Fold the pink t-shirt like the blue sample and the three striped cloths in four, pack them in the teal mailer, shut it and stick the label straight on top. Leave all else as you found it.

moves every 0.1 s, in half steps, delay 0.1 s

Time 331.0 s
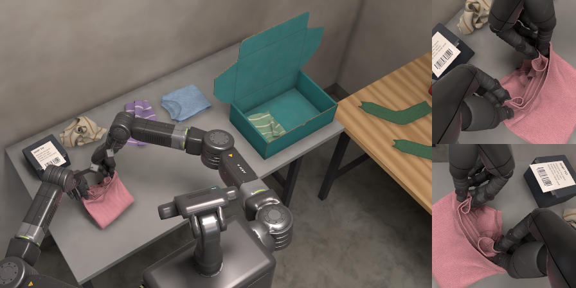C553 R421868490521595478404524513000t516542624i522554627m503548624r487547622l473549610e510818481 L404868468525595483527476407000t516455625i522441626m505445625r487451621l473448610e382820376

R498506504498500499500 L498506504498500499500
R494516509497500497500 L494516509497500497500e505500513
R491524511496500494500 L491524511495500496500
R487532516496500494500 L487530516496500494500
R487534516496500494500 L487534516496500494500
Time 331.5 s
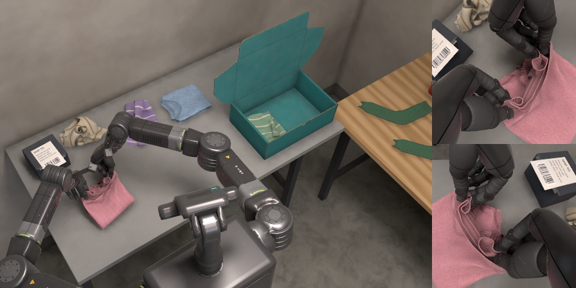C553 R419872492524594476405527512000t516542624i523554627m503548624r487547622l473549610e504819478 L402872470527594480526473407000t516455625i522441626m505445625r487451621l473448610e383821379

R488532514497500497500 L487534516496500494500
R490530513497500497500 L490530513495500496500
R494522509497500497500 L494522509
R498514504 L498512506
L499504502500498500500
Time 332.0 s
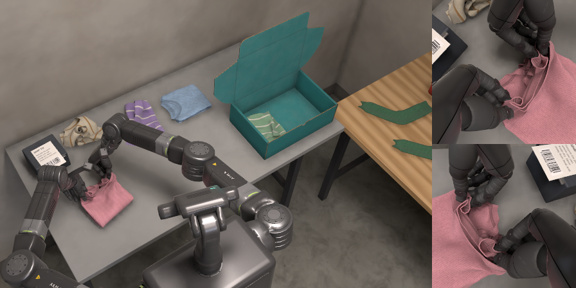C553 R416879495527592473406531511000t516542624i523554627m503548624r487547622l473549610e493820469 L399880473530592477525469408000t516455625i522441626m505445625r487451621l473448610e386824383

R504500502
R504498500 L504498500500500500500
hold
hold
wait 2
R505496498 L502496501
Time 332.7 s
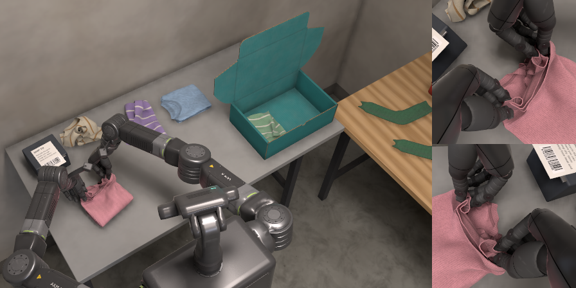C553 R416880495527592473406531511000t516542624i523554627m503548624r487547622l473549610e493820469 L399880474531592477526469408000t516455625i522441626m505445625r487451621l473448610e386824383

hold
R505498498
L503496499
R505498498
hold
